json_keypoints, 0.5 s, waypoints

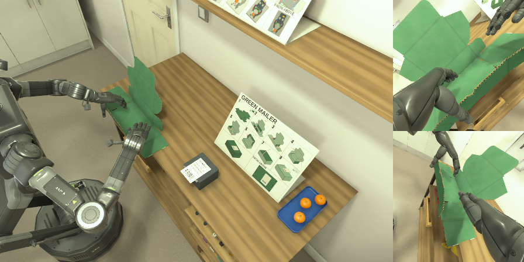R 443 -240 896, 4 15 -99, 57 81 15, 29, tips 55 104 74, 27 144 96, 5 153 102, -18 145 97, -40 123 85. L 451 24 896, 14 -3 -99, -97 22 -14, 96, tips 15 12 123, 21 -106 124, 4 -106 125, -12 -106 121, -27 -101 104. Base. Camera 204 -1021 1932, 38 51 -78, 80 -60 0
{"right": {"points": [437.8, -257.4, 1014.1, 429.1, -259.5, 892.0, 457.0, -219.7, 899.2], "thumb": [55.1, 104.2, 74.1], "index": [26.6, 143.7, 96.5], "middle": [4.6, 153.2, 102.3], "ring": [-17.8, 144.6, 97.5], "little": [-39.5, 123.1, 85.4]}, "left": {"points": [434.4, 27.7, 1014.9, 394.9, 37.0, 887.9, 506.9, 11.4, 904.2], "thumb": [15.1, 12.3, 123.0], "index": [20.7, -105.6, 123.8], "middle": [3.8, -106.2, 125.1], "ring": [-12.5, -106.5, 121.3], "little": [-27.3, -101.2, 103.9]}, "base": [0.0, 0.0, 0.000]}

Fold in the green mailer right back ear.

{"right": {"points": [549.3, -320.3, 974.2, 534.1, -316.8, 852.8, 559.6, -276.1, 860.5], "thumb": [55.1, 104.2, 74.0], "middle": [3.9, 152.7, 103.0], "ring": [-17.7, 144.6, 97.4], "little": [-39.9, 123.3, 84.7]}, "left": {"points": [436.3, 28.7, 945.2, 402.8, 36.8, 816.4, 513.9, 11.7, 838.1], "thumb": [15.2, 12.1, 122.9], "index": [20.6, -104.8, 124.6], "middle": [3.7, -106.3, 125.1], "ring": [-12.4, -106.4, 121.5], "little": [-28.0, -103.4, 102.7]}, "base": [-0.1, -0.1, 0.000]}
